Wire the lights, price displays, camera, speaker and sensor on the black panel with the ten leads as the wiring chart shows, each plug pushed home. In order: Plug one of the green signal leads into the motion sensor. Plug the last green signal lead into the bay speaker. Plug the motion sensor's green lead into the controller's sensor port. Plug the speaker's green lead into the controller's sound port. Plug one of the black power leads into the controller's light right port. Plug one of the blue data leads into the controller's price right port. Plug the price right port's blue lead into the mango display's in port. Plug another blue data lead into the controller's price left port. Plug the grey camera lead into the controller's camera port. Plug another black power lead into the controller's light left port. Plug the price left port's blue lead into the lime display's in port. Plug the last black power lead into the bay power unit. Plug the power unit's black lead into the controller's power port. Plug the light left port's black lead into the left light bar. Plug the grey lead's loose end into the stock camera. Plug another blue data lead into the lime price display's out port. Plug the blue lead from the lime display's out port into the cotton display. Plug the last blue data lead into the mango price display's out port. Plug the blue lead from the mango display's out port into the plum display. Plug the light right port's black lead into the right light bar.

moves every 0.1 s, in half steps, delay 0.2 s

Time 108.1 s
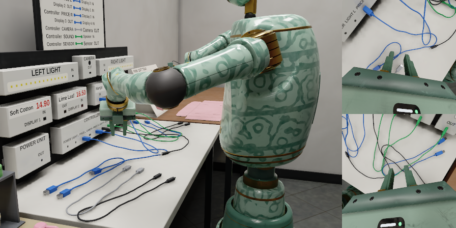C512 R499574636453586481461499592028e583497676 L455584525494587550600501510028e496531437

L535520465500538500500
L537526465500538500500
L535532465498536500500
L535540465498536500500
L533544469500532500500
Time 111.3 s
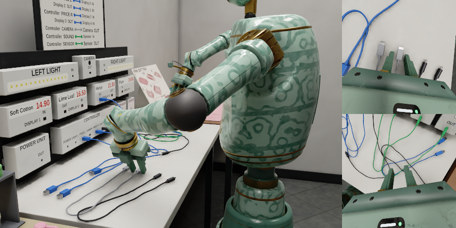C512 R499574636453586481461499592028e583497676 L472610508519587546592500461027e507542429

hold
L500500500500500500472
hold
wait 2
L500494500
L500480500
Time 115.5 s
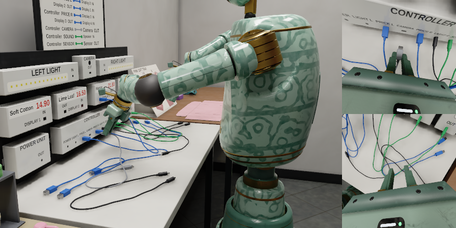C512 R499574636453586481461499592028e583497676 L435594562452587515531501595015e485539484

hold
hold
hold
L498498498
L494496497
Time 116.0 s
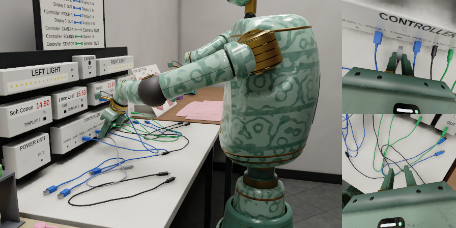C512 R499574636453586481461499592028e583497676 L431598566451586514529500596015e486541491

L490494495
L490494495
L490496495
L490496497
L490496499
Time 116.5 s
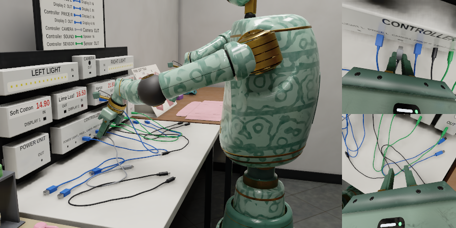C512 R499574636453586481461499592028e583497676 L429597565451586514529500596015e486540491

L490496501
L490498501
L490498501
L490498503
L490498503
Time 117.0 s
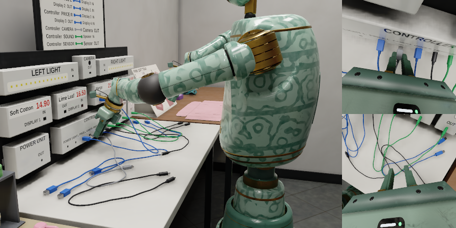C512 R499574636453586481461499592028e583497676 L426596565451586514529500596015e486539493

L490500503
L486500503
L482500504
L481500506
L479500506
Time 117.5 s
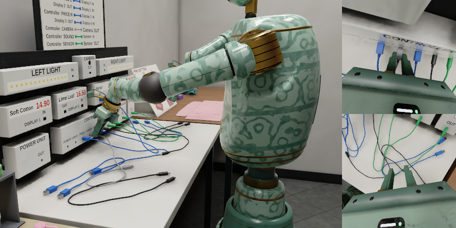C512 R499574636453586481461499592028e583497676 L425596565452587514529500596015e486539495

L482500504
L475500506502500504500
L471500507
L496502502502500502500
L496502502502500504500
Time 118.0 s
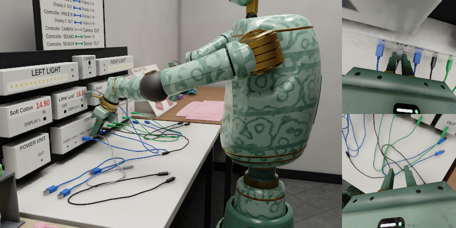C512 R499574635452586481461499592028e583497676 L424596566453587513529501596015e487538497

hold
hold
hold
hold
L498502500500500500500
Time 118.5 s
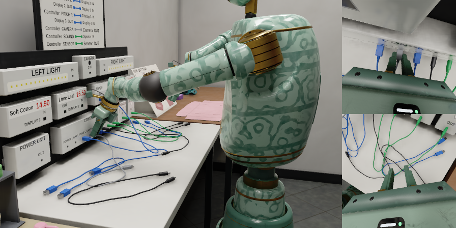C512 R499574636453586481461499592028e583497676 L424596566453587513528501596015e486539497

hold
hold
hold
L500500500
hold
hold
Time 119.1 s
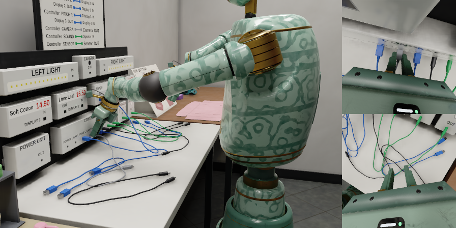C512 R499574636453586481461499592028e583497676 L424596566453587513528501596015e486539496

hold
L500500500500500500513
hold
hold
hold
L502496498
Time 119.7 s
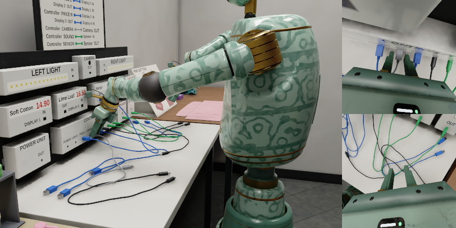C512 R498574636453586481461499592028e583497676 L424596566453587513528501596028e486539496

L513478495502500504500
L523456490502502504500
L539444470500506502500
L551444449500510500500
L555454427500512500500
L552464415500512500500
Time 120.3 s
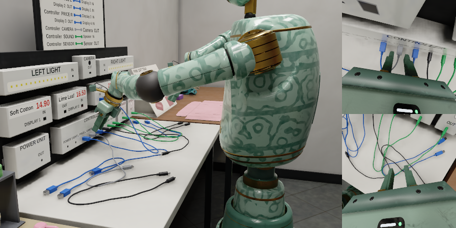C512 R499574636453586481461499592028e583497676 L428589563451586515530501595028e484537488

L551476408500512500500
L549482404498512498500
L549486402498512498500e529484390
L548488400500512498500
L548490400500510498500
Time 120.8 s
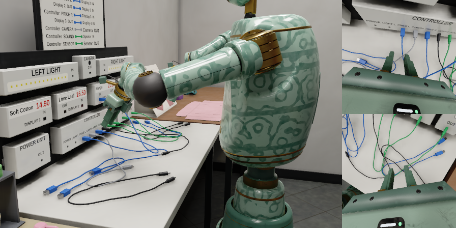C512 R499574636453586481461499592028e583497676 L441580541452585521541500591028e486535459

L548492400498510498500
L548494400498510498500
L546496400500510500500
L548496400500510500500
L548496400500508498500
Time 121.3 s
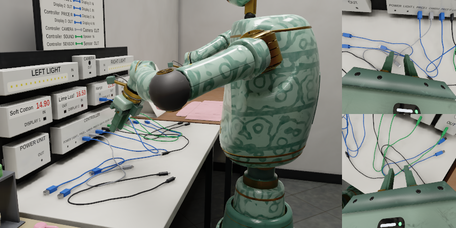C512 R499574636453586481461499592028e583497676 L453577515455586525549501587028e500531432

L547498402500508498500
L545498402500508500500
L545498402500508500500
L545498404500506498500
L545496410500504498500
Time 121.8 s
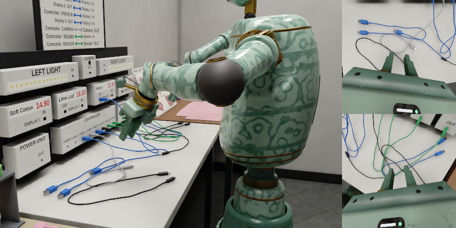C512 R499574636453586481461499592028e583497676 L465576489456585529556501583028e526523410

L542498420500504500500
L534498433
L527498446
L515498467
hold
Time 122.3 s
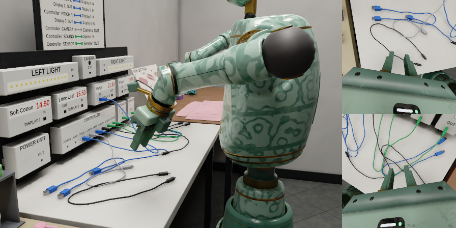C512 R499574636453586481461499592028e583497676 L476576466458585531560501580028e552509402

hold
hold
hold
B500504496
B500512490
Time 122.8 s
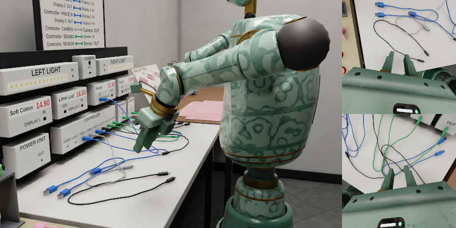C512 R499574636453586481461499592028e583497676 L478575462458585531560501580028e556506402

B501522483
B501531476
B501538470
B501544465
B502549460
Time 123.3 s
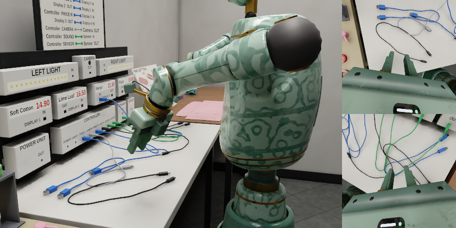C512 R502574631452586483465499594028e588497668 L473575458459586532564501577028e549506395

B502552458
B502555457
B502553458
B502551459
B501546464
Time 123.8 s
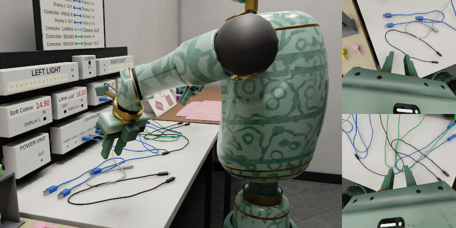C512 R511574616450586490479499598028e602497640 L458575449465586538574501567028e524507376

B501541468
B501533474
B501525480
B500516488
hold
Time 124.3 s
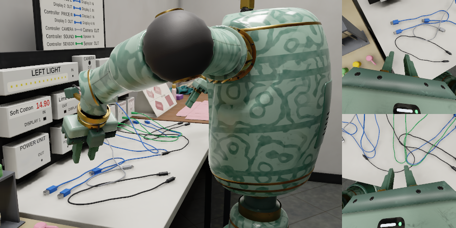C512 R518574601449586497492499600028e611497614 L444575442470585542582501557028e499506362

hold
hold
L500500500
hold
hold
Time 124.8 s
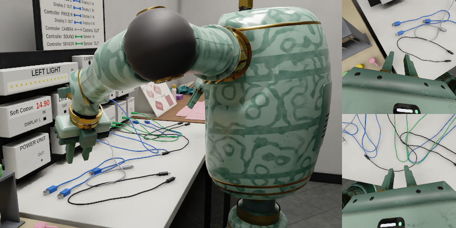C512 R519574599449586498494499600028e612497609 L441575442471586543583501555028e495506360

hold
R501502510500514500500
R500504518500526500500
R500504524500534500500
R501504528500538500500
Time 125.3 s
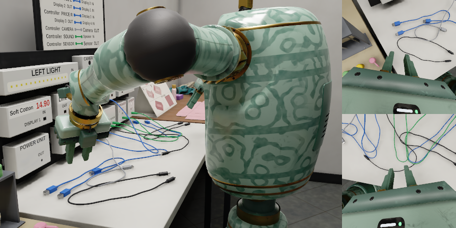C512 R519574600449586501501499600028e612498609 L441575442471586543583501556028e495506360

R503506532500540500500
R503506532500540500500
R501504532500540500500
R501502534500540500500
R503504534500540500500
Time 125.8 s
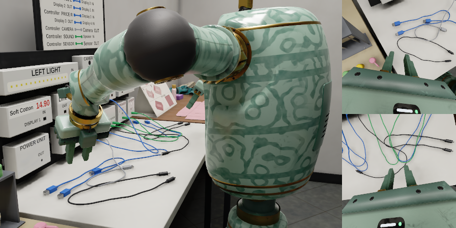C512 R519576607452586517531499595028e611501610 L441575442471586543583501556028e495506360

R503504534500540500500
R501504534500540500500
R501504534500540500500
R503504534500538500500
R503504534500538500500
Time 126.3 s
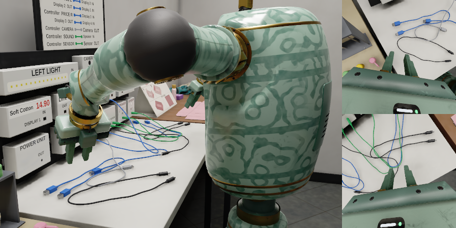C512 R520577616461586533564499577028e608507613 L441575442471586543583501556028e495506360

R503506536500540498500
R501506536500540498500
R501506536500540500500
R503506536500540500500
R503508536500538500500
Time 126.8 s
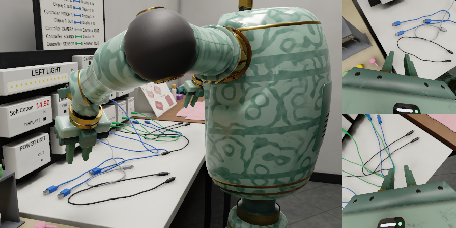C512 R520579626476587544587499550028e603517615 L441575442471586543583501556028e495506360

R501508536500538500500
R501508536500538500500
R503508536500540500500
R503510536502540500500
R503512536502538500500
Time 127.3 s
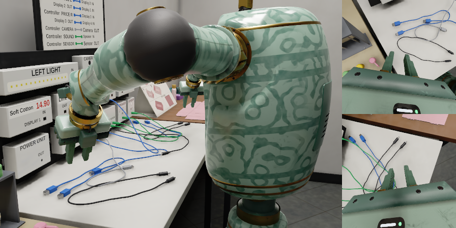C512 R521581635493587549599499516028e596527616 L441575442471586543583501556028e495506360

R503512536500538500500
R503514536500540500500
R501516536500540500500
R501518536500538500500
R503518536500538500500
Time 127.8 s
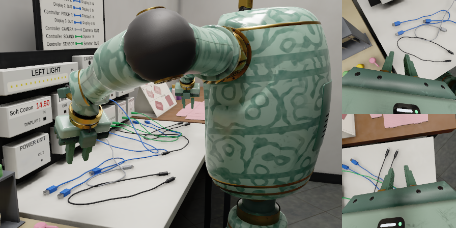C512 R522584645511587548598499479028e587534616 L441575442471586543583501556028e495506360

R502520538500538500500
R502526538502538500500
R502530538502538500500
R500538538500536500500
R501542534500532500500
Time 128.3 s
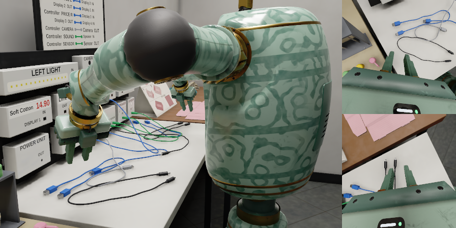C512 R523591656530587540582498443028e574541614 L441575442471586543583501556028e495506360

R501546528502518500500
R502548522
R501532514
hold
hold
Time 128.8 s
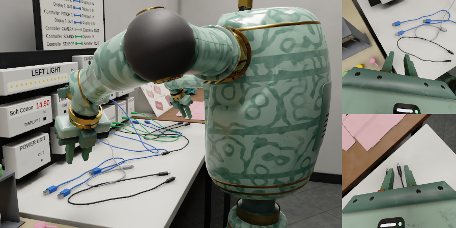C512 R523602663537587533569498428028e566545612 L441575442471586543583501556028e495506360

hold
hold
R498504496
R497506494500498502500
R497508494502498502500
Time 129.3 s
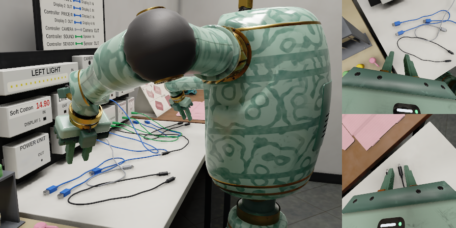C512 R523604664537587534570498428028e565546611 L441575442471586543583501556028e495506360

R496508496502498502500
R498510496
R500510498
R500510500
R500510500
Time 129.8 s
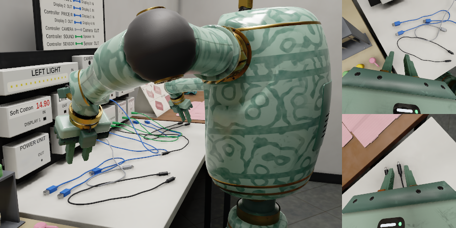C512 R522606662535587535571500429028e566547611 L441575442471586543583501556028e495506360

R500510500
R502510500
R502510500
R500508500
R500506498
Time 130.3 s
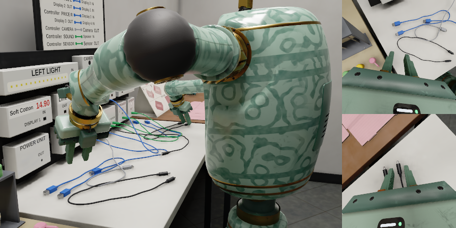C512 R522609662535587535571500429028e565548610 L441575442471586543583501556028e495506360

R500506498
R500508498
R500500500
hold
hold
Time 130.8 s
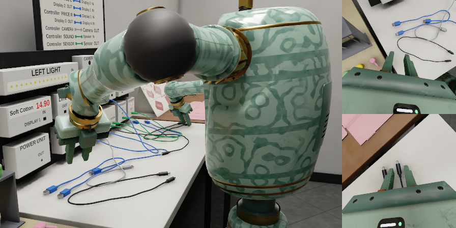C512 R522610662535586536571500429028e565548610 L441575441471585543583501556028e495506360

hold
hold
hold
R500500498500500500472
hold
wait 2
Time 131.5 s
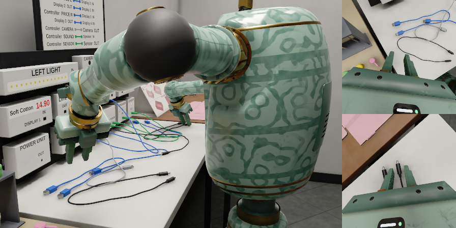C512 R522610662535587535571500429011e565548610 L441575442471586543583501556028e495506360

R500490500
R502474500
R502458500
R502448502
R502456500
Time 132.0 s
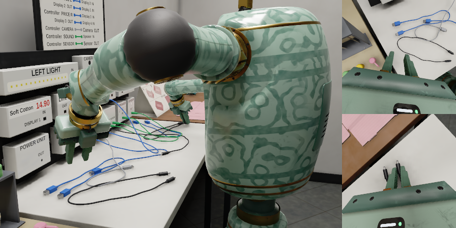C512 R522607662535587535571500429010e566548610 L441575442471586543583501556028e495506360

R502476500
hold
hold
R498472474500490502500
R495442447498478504500
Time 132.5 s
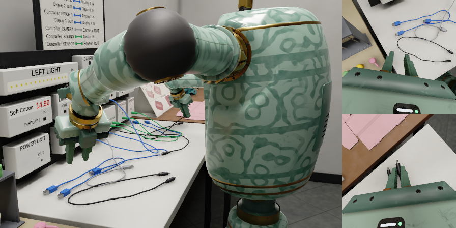C512 R522600662535587535571500429010e567545612 L441575442471586543583501556028e495506360

R489424431493470505500
R479422424489468505500
R467424421487466505500
R459428420485464505500
R456434417484464504500e487458513
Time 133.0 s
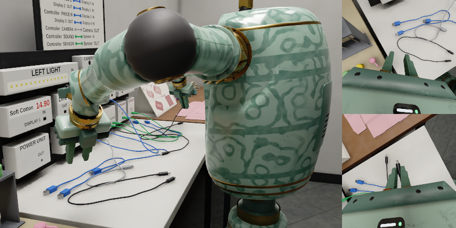C512 R518583647522590538585501448010e576539615 L441575442471585543583501556028e495506360

R452442415484464504500e479452512
R448450413486462503500e471454509
R444456410486462503500e459456506
R440462408488462501500e449462503
R439466406490462501500e440472496
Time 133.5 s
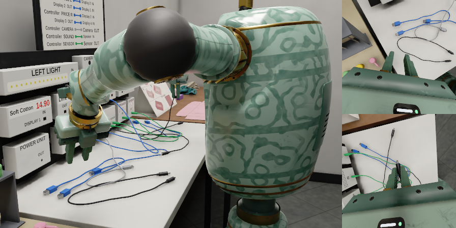C512 R505568625507595531598500479010e572529617 L441575442471586543583501556028e495506360

R437474404492460499500e434472492
R437480406494460499500
R435488403496460500500
R435494405498462500500
R433500405500462502500
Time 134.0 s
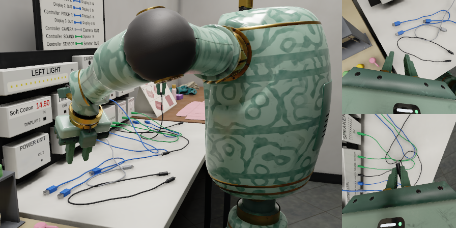C512 R488561601497597524599500514010e555521616 L441575442471586543583501556028e495506360

R431506405504460502500e418522456
R432514407506462503500e422532450
R432520409506462505500e427536445
R432524413507462507500e435544440
R432530413509462509500e442552434
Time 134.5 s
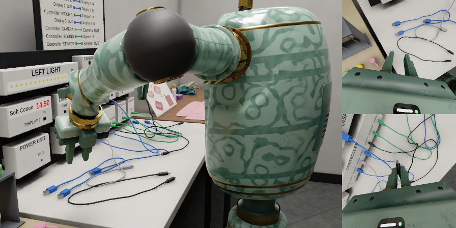C512 R469563576488596524588499548010e534524606 L441576442471586543583501556028e495506360

R432536417509462511500e452558431
R431542421509462511500e461562428
R431546425509464513500
R426554429509464515500e477566425
R426560437509464515500e486558432
